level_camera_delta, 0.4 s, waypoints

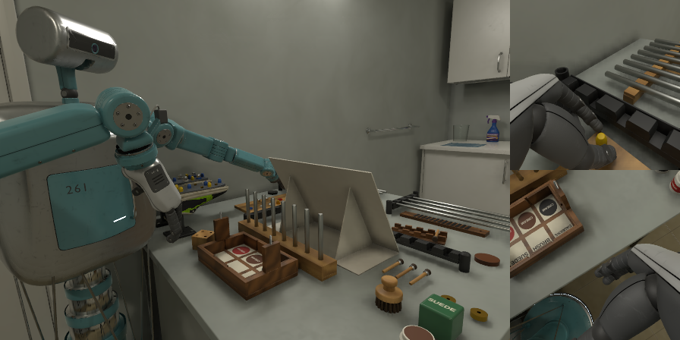R -207 180 553, -43 66 62, 67 69 -27, 96, tips 15 -12 123, 21 106 124, 4 106 125. L 159 389 1452, 59 81 6, 11 0 -99, 12, tips 15 -28 124, 15 -65 126, 6 -44 74. Base. Camera 416, -1 18 98, 100 4 0

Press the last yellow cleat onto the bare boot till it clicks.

R500500500t500500500i500500500 L500501500500500500492t500494500i501504500m500500500 B500500500
